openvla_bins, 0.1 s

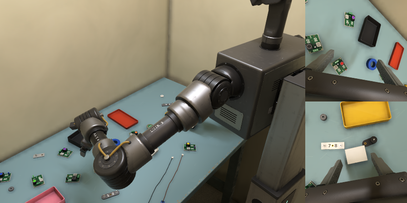R 225 97 1523, -29 59 76, 63 -48 61, 74. L -269 182 1248, -28 44 86, 45 -73 52, 110. Base. Camera 954, 1 -84 -54

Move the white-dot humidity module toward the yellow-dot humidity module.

126 131 132 128 129 127 172 128 128 128 128 128 128 255 128 128 128
